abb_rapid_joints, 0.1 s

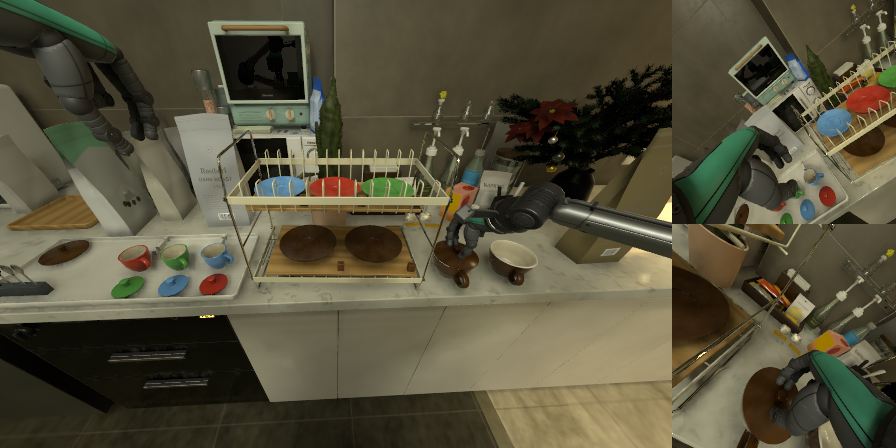R joints 96 70 -97 105 63 -52 42, 563 -308 88, 3 -1 -100, 100 4 3, 30, tips 15 24 125, 24 69 126, 6 70 126, -10 41 63, -22 39 56. L joints 149 73 -98 122 90 -87 49, 422 249 397, 17 1 -98, -98 0 -17, 23, tips 15 -28 125, 23 -66 126, 6 -66 125, -10 -40 66, -21 -39 60. Torso joints 261. Base. Head 0 30. Camera 138 0 470, 81 0 -59, 0 -100 0
T_ROB_R: MoveAbsJ [96.4,70.1,-96.9,104.5,62.9,-52.4,42.2], vmax, fine, tool0;
T_ROB_R: g_MoveTo 30.2;
T_ROB_R: Set_thumb [15.0,24.1,124.7];
T_ROB_R: Set_index [23.9,69.0,125.9];
T_ROB_R: Set_middle [6.3,69.5,126.0];
T_ROB_R: Set_ring [-10.1,41.2,63.1];
T_ROB_R: Set_little [-21.7,39.0,56.4];
T_ROB_L: MoveAbsJ [149.2,72.7,-97.9,122.1,90.3,-87.4,49.0], vmax, fine, tool0;
T_ROB_L: g_MoveTo 23.0;
T_ROB_L: Set_thumb [15.4,-27.7,124.6];
T_ROB_L: Set_index [23.3,-65.7,125.5];
T_ROB_L: Set_middle [5.9,-65.7,125.2];
T_ROB_L: Set_ring [-9.8,-40.3,65.8];
T_ROB_L: Set_little [-21.5,-39.3,59.7];
Set_torso [260.9];
Set_base [0.0,0.0,0.0];
Set_head [0.1,29.8];

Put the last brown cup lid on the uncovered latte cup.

T_ROB_R: g_MoveTo 30.5;
T_ROB_R: Set_thumb [14.7,24.1,124.7];
T_ROB_R: Set_index [23.9,69.1,125.8];
T_ROB_R: Set_middle [6.3,69.5,125.0];
T_ROB_R: Set_ring [-9.8,41.0,66.0];
T_ROB_R: Set_little [-20.7,39.1,58.4];
T_ROB_L: Set_thumb [15.3,-27.8,124.6];
T_ROB_L: Set_middle [5.9,-66.5,125.0];
T_ROB_L: Set_ring [-9.8,-40.2,65.8];
T_ROB_L: Set_little [-21.3,-39.4,59.7];
